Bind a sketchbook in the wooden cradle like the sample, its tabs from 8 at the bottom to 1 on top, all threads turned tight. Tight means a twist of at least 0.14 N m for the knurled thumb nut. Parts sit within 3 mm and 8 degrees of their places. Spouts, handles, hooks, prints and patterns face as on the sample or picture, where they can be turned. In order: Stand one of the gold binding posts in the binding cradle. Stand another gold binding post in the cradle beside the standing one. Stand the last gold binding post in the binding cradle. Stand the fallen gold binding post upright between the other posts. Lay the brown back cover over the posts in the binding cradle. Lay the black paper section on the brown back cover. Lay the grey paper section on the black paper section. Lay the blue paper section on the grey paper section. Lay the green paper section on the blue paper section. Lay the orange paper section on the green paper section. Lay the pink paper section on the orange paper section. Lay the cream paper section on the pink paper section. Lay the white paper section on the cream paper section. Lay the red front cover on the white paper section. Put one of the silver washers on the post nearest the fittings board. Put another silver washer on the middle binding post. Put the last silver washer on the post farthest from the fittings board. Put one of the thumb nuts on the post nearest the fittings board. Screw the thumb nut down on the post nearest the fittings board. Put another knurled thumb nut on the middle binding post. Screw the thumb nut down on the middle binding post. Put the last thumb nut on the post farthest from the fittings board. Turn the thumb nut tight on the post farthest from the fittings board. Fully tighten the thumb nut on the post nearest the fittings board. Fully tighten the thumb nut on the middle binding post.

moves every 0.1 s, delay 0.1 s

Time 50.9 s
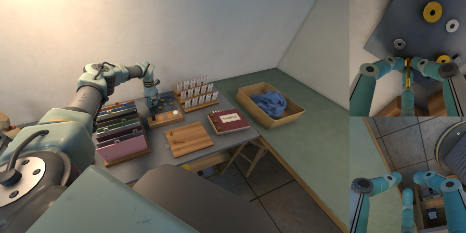C549 R647597192500600500411500546022t500481647i516509646m484509646e628551257 L465650407500600500600500500009t500512647i511494647m489494647e437566347 E528548

Lt500495500i495503500m505503500
Lt500495500i495503500
L499499499t500499499i499501499m501500499
Lt500496497i495503496m505503496
hold
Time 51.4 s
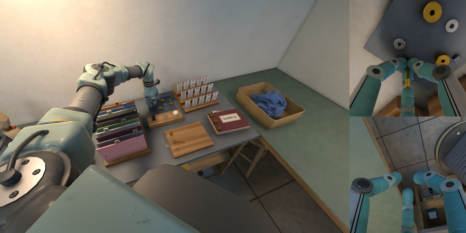C549 R647597192500600500411500546022t500481647i516509646m484509646e628551257 L465650407500600500600500500002t500509647i508496648m492495647e437566347 E528548

Lt500496498m504503497
hold
hold
L500495498t500496498i494503497m506503497
L499491498t500493497i492505496m508504496
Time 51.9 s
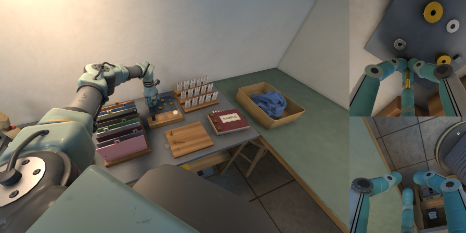C549 R647597192500600500411500546022t500481647i516509646m484509646e628551257 L465650407500600500600500500001t500509646i508496646m492496646e437566347 E528548

L499487498i491505495
L500483497
L503473492500504500500m508505495
L507464485500508500500
L511455475500513500500
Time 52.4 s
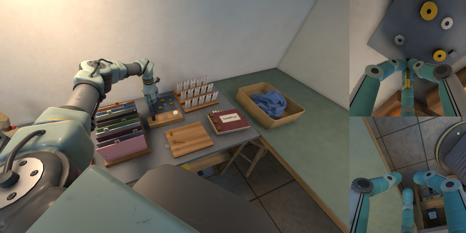C549 R647597193500600500411500546022t500481647i516509646m484509646e628551257 L465644406499600500600501498001t500508646i507496647m493496646e433560347 E528548

L516451467500517500500
L518452462500519500500e479466493
L519458460500520500500e483470493
L519469459499521500500e488476494
L519481459499521500500
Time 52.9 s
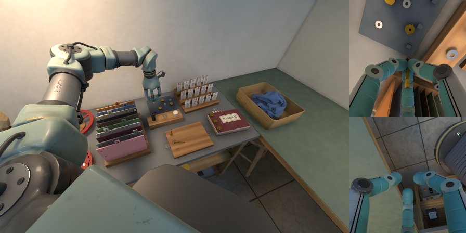C549 R647597192500600500411500546022t500481647i516509646m484509646e628551258 L472625393500600501596501473000t500508646i507496647m493496646e423547344 E528548

L519490460499521500500
L519495460499521500500
L519496460499521500500
L519497460500521500500
L519498460500521500500
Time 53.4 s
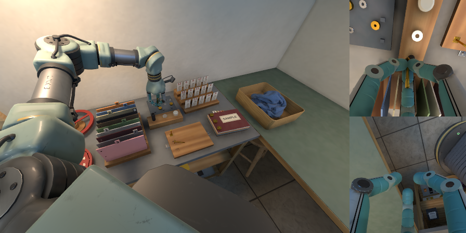C549 R647597193500600500411500546022t500481647i516509646m484509646e628551258 L480622377499600500585501447000t500508646i507496647m493496646e421544343 E528548

L519499460500521499500
L519500460499521499500
L518502460499522500500
L518504460499522500500
L519506460500521500500
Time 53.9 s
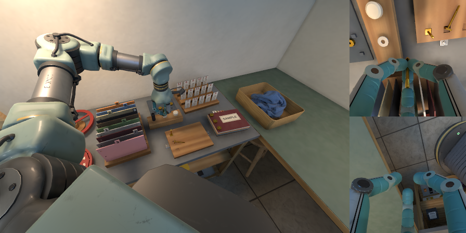C548 R647597193500600500411500546022t500481647i516509646m484509646e628551258 L488622361500600500564500423000t500508646i507496647m493496646e423543343 E528548

L519506460500521500500
L519506460500521500500
L519506460499521500500
L518507460499521499500
L518509460499521499500
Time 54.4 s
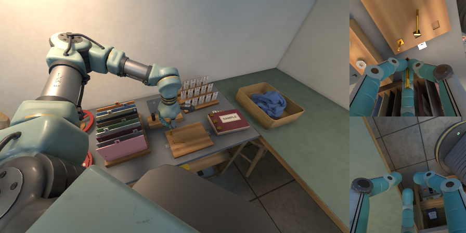C548 R647597193500600500411500546022t500481647i516509646m484509646e628551258 L496625344499600500537501407000t500508646i507496647m493496646e430544346 E528548

L518514462500520499500
L515523468500517500500
L511532475500513500500
L506538485
L502539492
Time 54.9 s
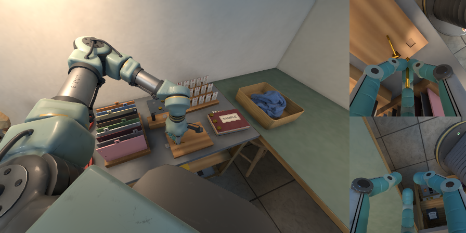C548 R647597193500600500411500546022t500481647i516509646m484509646e628551258 L504635329499600500510500400000t500508646i507496647m493496646e443551349 E528548

L499532498
L498521499
L498510500
hold
hold
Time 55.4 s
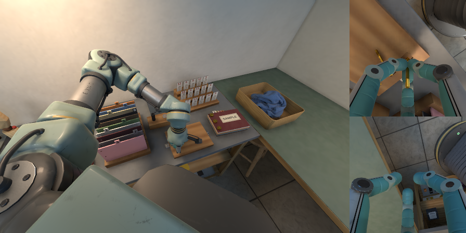C549 R647597193500600500411500546022t500481647i516509646m484509646e628551258 L504645328500600500509500400000t500508646i507496647m493496646e444557349 E528548

hold
L499499499
hold
L499500499499500498500
L499501500498501494500
L497502501495501488500i492506495m508504496
L496503501492501482500
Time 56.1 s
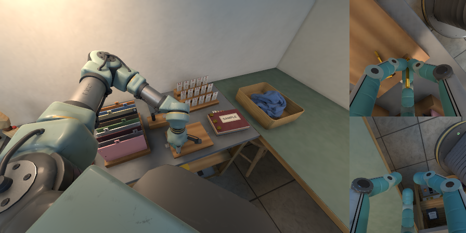C548 R647597193500600500411500546022t500481647i516509646m484509646e628551258 L504646328502600499508499400000t500508646i507496647m493496646e442558349 E528548

L495505501491500480500
L496505501491500480500
L497505501493500484500
L498504500496500490500
L498503500
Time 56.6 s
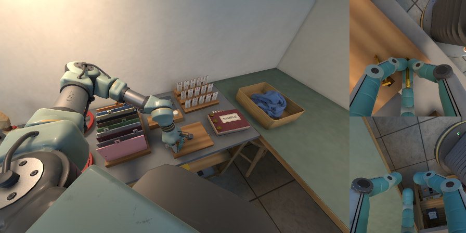C548 R647597193500600500411500546022t500481647i516509646m484509646e628551258 L504648328529595487505485401000t500508646i508496647m493496646e422565343 E528548

L497501500
L496500501501500501500
L495499502502500503500
L496499501503500506500
L498499500505500510500
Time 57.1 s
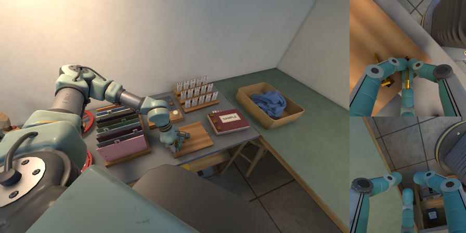C548 R647597193500600500411500546022t500481647i516509646m484509646e628551258 L503649329529595487505485401000t500508647i508496647m493496646e422565343 E528548

L501500498506500514500
L503501497508500517500e547488515
L504502497508500518500
L504502497509500518500
L504501497507500514500t500493496i490505495m506505496
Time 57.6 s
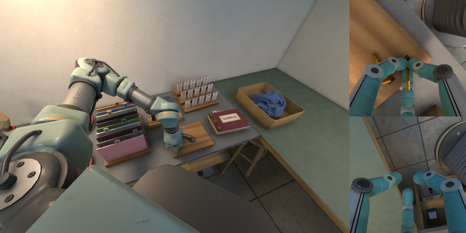C548 R647597193500600500411500546022t500481647i516509646m484509646e628551258 L504649329508600496507496400000t500508647i508496647m494496646e439560349 E528548

hold
L501500498500500501500
L499500499498500496500
L499500499497500494500
hold
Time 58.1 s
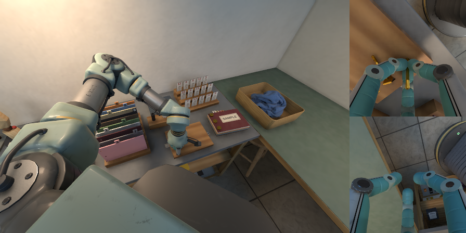C548 R647597193500600500411500546022t500481647i516509646m484509646e628551258 L504650328501600500507500400000t500508646i507496647m493496646e443560349 E528548

L499500499
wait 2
Lt500497499i496503498m504502498
Lt500501500i500501500m501500500
Lt500502500i501499500m499499500
Lt500503500i502499500m498499500
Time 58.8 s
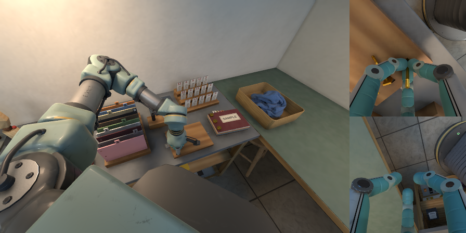C548 R647597193500600500411500546022t500481647i516509646m484509646e628551258 L504650328504600499507498400003t500509647i508496647m492495647e442560349 E528548

Lt500504500i503498500m496498500
Lt500508500i508495500m492496500
Lt500510500i512493500m488493500
Li513493499m487493500
Lm489494500
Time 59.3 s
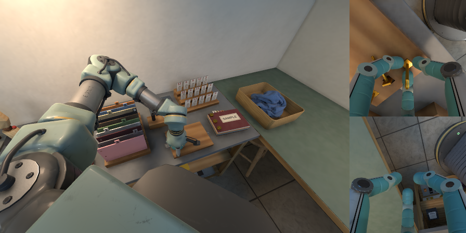C548 R647597193500600500411500546022t500481647i516509646m484509646e628551258 L504650328504600498507498400020t500518646i516491646m485491646e442560349 E528548

Li502499500
Li500500501
Lt500495498i493504498m506503499
L499497499t500488495i485508493m515509494
L499494499500500501500t500483492i479512488m523513489
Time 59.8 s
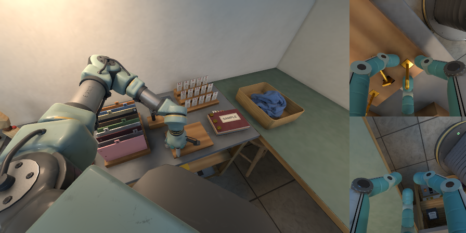C548 R647597193500600500411500546022t500481647i516509646m484509646e628551258 L504650328504600498507498400026t500519646i518490645m480488645e442560349 E528548

L499487499501500501500t500489495i485508492m517509492
L500480500501500502500t500511505i509495506m492495506
L500473500501500502500t500515506i514491508m487492508
L500468499501500503500t500516506i516490508m485491508
L499468499t500505502i507496503m494496503
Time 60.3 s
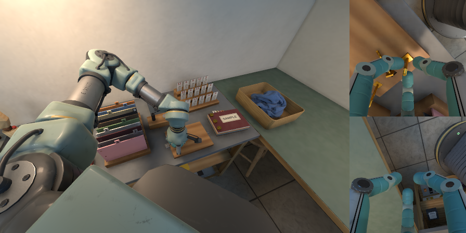C548 R647597193500600500411500546022t500481647i516509646m484509646e628551258 L504643328502600499507499400022t500520646i516491646m484491646e443556349 E528548

L499471499t500499500i501500500m499500500
L499475500t500497499i498502499m502501499
L498476499i498501499m502501499
L499481500
L499488499
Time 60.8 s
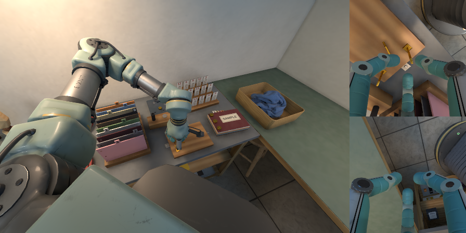C548 R647597193500600500411500546022t500481647i516509646m484509646e628551258 L504632328500600500507500400028t500521647i519489647m481489647e442548349 E528548

hold
L499498499
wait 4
L498499500
hold
hold
L499500500
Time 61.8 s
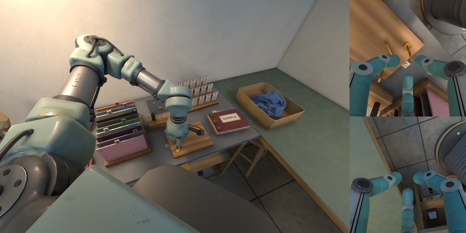C548 R647597193500600500411500546022t500481647i516509646m484509646e628551258 L504630328500600500507500400028t500521647i519489647m481489647e442546349 E528548

hold
hold
hold
L496507498t500495500i496503500m505503500
L494517497
L493529497i496503500
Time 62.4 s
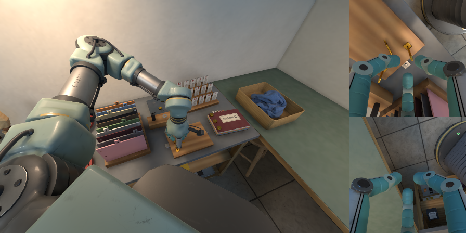C548 R647597193500600500411500546022t500481647i516509646m484509646e628551258 L504631328500600500507500400024t500519647i518490647m483490647e442547349 E528548

L495536498t500497499i496502498m505503498
L498537500t500499500i498501500m501500500
L501533500i499500500
L502524500
L501515500m499500500
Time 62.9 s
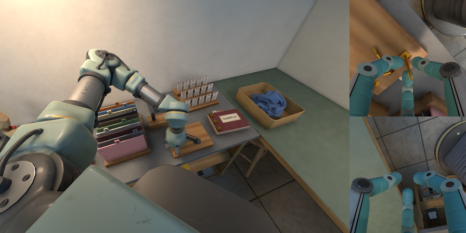C548 R647597193500600500411500546022t500481647i516509646m484509646e628551258 L503646328500600500507500400016t500516647i514492646m487492647e443556349 E528548

L500508500
hold
hold
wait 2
Lt500495500i496502500m504502500
hold
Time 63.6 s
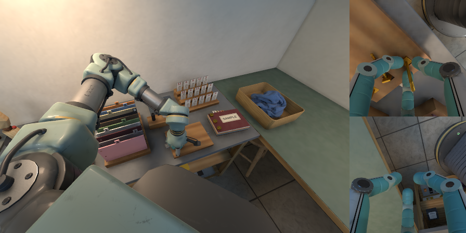C548 R647597193500600500411500546022t500481647i516509646m484509646e628551258 L504649328500600500507500400016t500516647i514492646m486492647e444559349 E528548

Lt500495500i496502500m504502500
Lt500495500m505503500
Lt500495500i500500499
Lt500495500m505503500
Lt500499499i499501499m501501499
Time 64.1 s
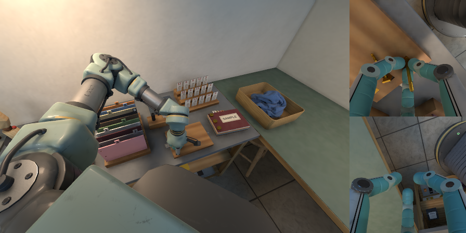C548 R647597193500600500411500546022t500481647i516509646m484509646e628551258 L504649328500600500507500400005t500509647i511493647m491495647e444559349 E528548

Lt500497498i494503498m505503497
Lm504502497
Li495503498
hold
hold
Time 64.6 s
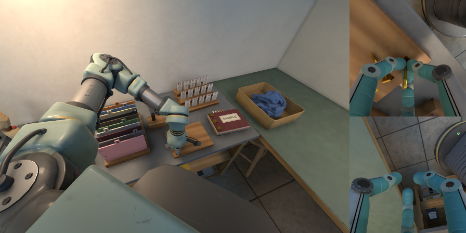C548 R647597193500600500411500546022t500481647i516509646m484509646e628551258 L504649328500600500507500400001t500507646i510494646m493497646e444559349 E528548

L500499499501502503500
L500499499502505505500m503501498
L501499499
L500500499
hold
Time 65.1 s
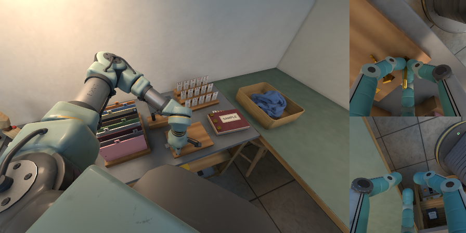C548 R647597193500600500411500546022t500481647i516509646m484509646e628551258 L504649328496600502503502400001t500507646i510494646m493497646e448558350 E528548

L499501499
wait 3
Lt500499499i498501499m501501499
Lt500501500i500500501m501500500
Lt500502500i501499500m499499500
Lt500503500i503499500m498498500
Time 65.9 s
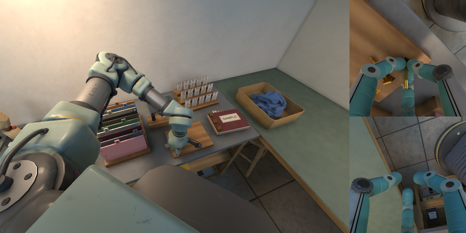C548 R647597193500600500411500546022t500481647i516509646m484509646e628551258 L504650328496600502503502400003t500507646i510494647m493496646e448559350 E528548

Lt500504500i504498499m496498500
Lt500509500i507496500m493495500
Lt500509500m493496500
Li503498501m494496501
hold
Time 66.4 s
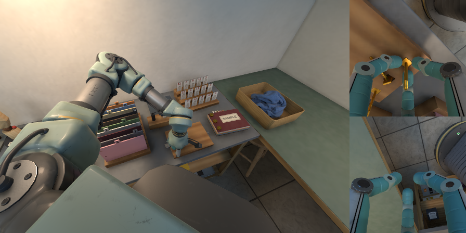C548 R647597193500600500411500546022t500481647i516509646m484509646e628551258 L504650328496600502503502400019t500517646i517490646m486492646e448559350 E528548

hold
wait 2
L499494500t500503500i502499500m498499500
L499488500i503499500
L499480500500500499500i502499500m498499500
L498474501500500498500
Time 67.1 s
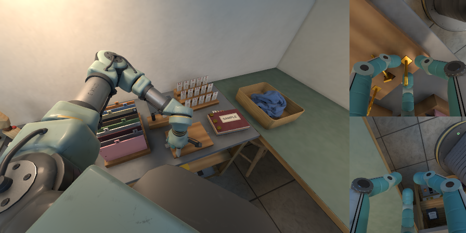C548 R647597193500600500411500546022t500481647i516509646m484509646e628551258 L504647328496600502503502400026t500521646i519490647m482490647e448556350 E528548

L497468506499500497500
L496466512499499496500
L495474516499495497500
L495485518499490498500
L495494516500484500500
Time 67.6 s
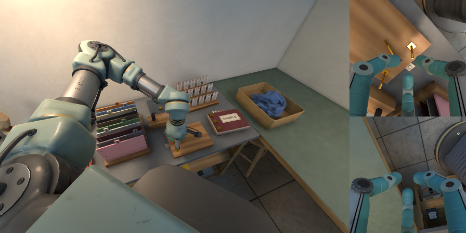C548 R647597193500600500411500546022t500481647i516509646m484509646e628551258 L503636333500600501508501400027t500522646i519489647m482490647e440549349 E528548

L496499512500479500500
L497501509500477500500
L498501508500476500500
L497501508500475500500
L497501508500476500500
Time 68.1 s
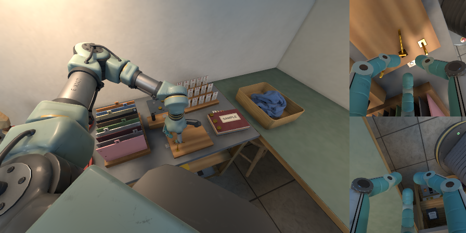C548 R647597193500600500411500546022t500481647i516509646m484509646e628551258 L502636337500600500536500407027t500522646i519489647m482490647e438551348 E528548

L497501506500479500500
L498501505500484500500
L499500503501490500500
hold
L499499499
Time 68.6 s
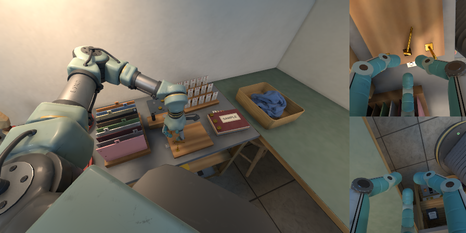C548 R647597193500600500411500546022t500481647i516509646m484509646e628551258 L502637340500600500558501419027t500522646i519489647m482490647e436553348 E528548

hold
hold
hold
L499509500t500499500i498501499m503501499
L499519500t500496499i493504497m507504497
L499529499t500499500i498501499m502501499
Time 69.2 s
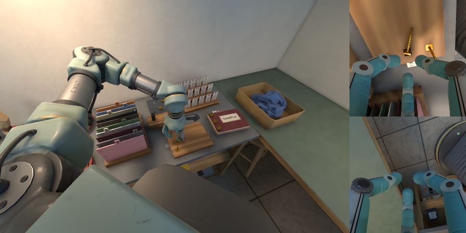C548 R647597193500600500411500546022t500481647i516509646m484509646e628551258 L502637340500600501559501419027t500521646i518490647m482490647e436554348 E528548

L499533499t500497499i495503498m505503498
L499528499t500500501i501499501m499500501
L499520499t500497499i497502499m503502499
Lt500501501i503498502m497498502
hold
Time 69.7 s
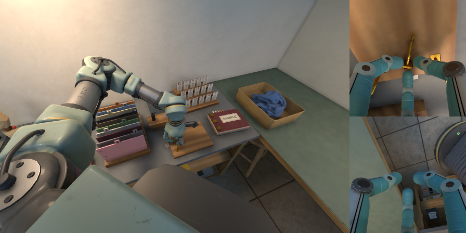C549 R647597193500600500411500546022t500481647i516509646m484509646e628551258 L501650339499600500559501419017t500518646i514492645m487492645e438562348 E528548

L499500500
hold
Lm498499501
hold
Lt500497501i497502501m503502501
hold
Lt500496500i496502500m504502500
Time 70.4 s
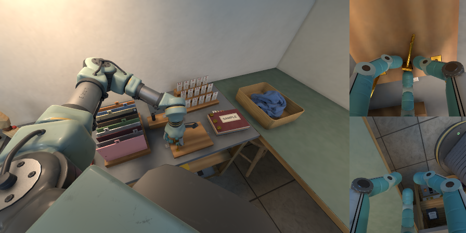C548 R647597193500600500411500546022t500481647i516509646m484509646e628551258 L502650340500600501559501419017t500517647i515492647m486492647e438562348 E528548

Lt500495500i495503500m505503500
Lt500495500i495503500m505503500
Lt500495500i495503500m505503500
Lt500495500i499500500m501500500
Lm500500499
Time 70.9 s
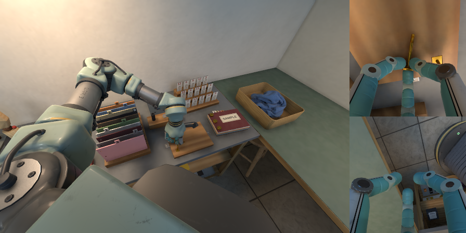C548 R647597193500600500411500546022t500481647i516509646m484509646e628551258 L502650340500600501559501419007t500511647i510494647m490495648e438562348 E528548

L498501498t500497498i494503497m507503496
Lt500497498i492505496m510505495
Lt500497498i492505496m510506496
Li494502497m508505496
hold
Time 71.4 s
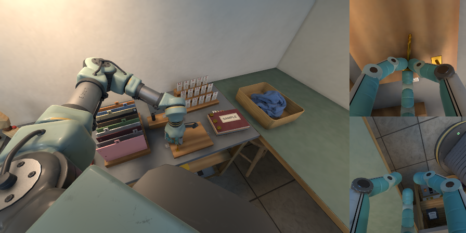C548 R647597193500600500411500546022t500481647i516509646m484509646e628551258 L502650340500600501559501419004t500509646i509496646m491494647e438562348 E528548

hold
L499497499
L499494499i494500498m508505496
L499489499
L499483499
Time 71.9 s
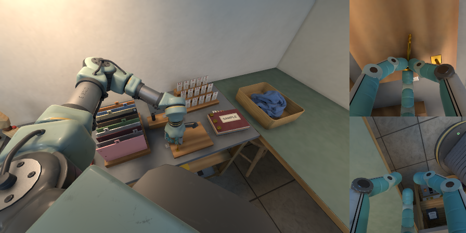C548 R647597193500600500411500546022t500481647i516509646m484509646e628551258 L502649340500600501559501419004t500509646i509496646m490494647e438561348 E528548

L501476499
L505472500
L516474500
L526481501499502500500i494499498m508506496
L529489500499508500500
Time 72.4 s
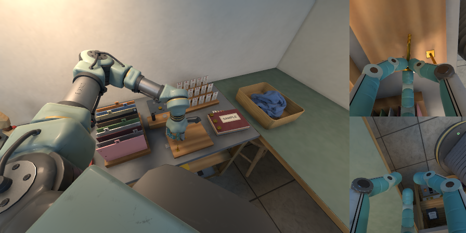C548 R647597193500600500411500546022t500481647i516509646m484509646e628551258 L506639340500600501558501419004t500509646i508496646m490495647e441556349 E528548

L527496498500514500500
L521500496500520500500
L517502495500523500500
L515502495500525499500
L515503495500525499500
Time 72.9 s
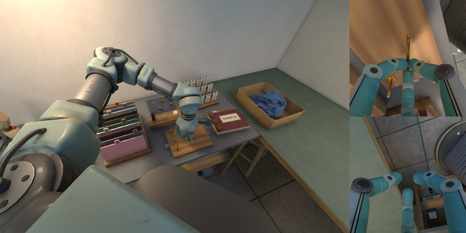C548 R647597193500600500411500546022t500481647i516509646m484509646e628551258 L515639339499600500534500406004t500509646i508496646m490495648e451554350 E528548

L515503495500525499500
L515503495500525500500
L515503495500525500500
L515503495500525500500
L515503495500525499500
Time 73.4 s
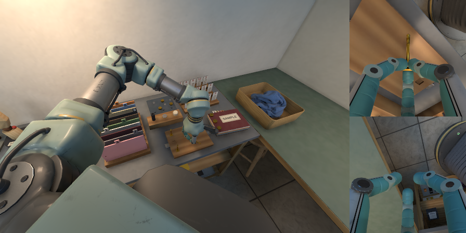C548 R647597193500600500411500546022t500481647i516509646m484509646e628551258 L523641337500600500498500400004t500509646i508496646m490495648e459553350 E528548

L514503495500525500500
L514504495500524500500i495499498m508506495
L513505495500523500500
L510507496501518499500
L506510497500512499500
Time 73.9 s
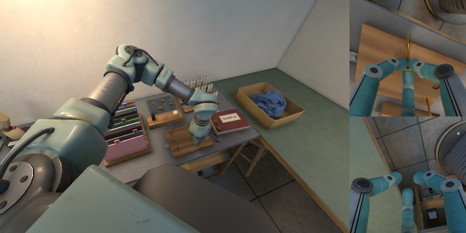C548 R647597193500600500411500546022t500481647i516509646m484509646e628551258 L529643335500600500464500407004t500509646i508496646m490495648e467553349 E528548

L502511498
L500510499500503500500
hold
hold
hold
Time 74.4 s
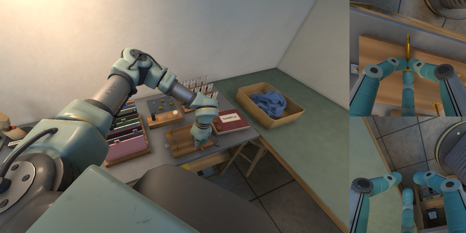C548 R647597193500600500411500546022t500481647i516509646m484509646e628551258 L530647335500600500459500409004t500509646i508496646m490495648e468555349 E528548

hold
L499502499
L499504499
L499505499
L499504500
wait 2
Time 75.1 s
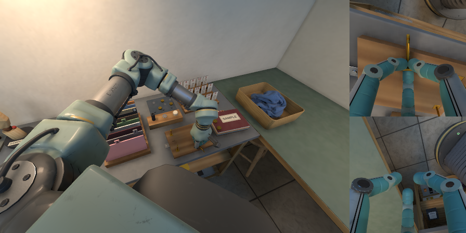C548 R647597193500600500411500546022t500481647i516509646m484509646e628551258 L530649335500600500459500409004t500509646i508496646m490495647e469557349 E528548

hold
Lt500498499i498499500m504503498
Lt500501500i499500500m501500500
Lt500502500i501499500m499499500
Lt500503500i503498500m498499500
L498500499t500504500i504497500m497498500
Lt500506500i507496500m494497499
Lt500505500m496497499
Li503498500
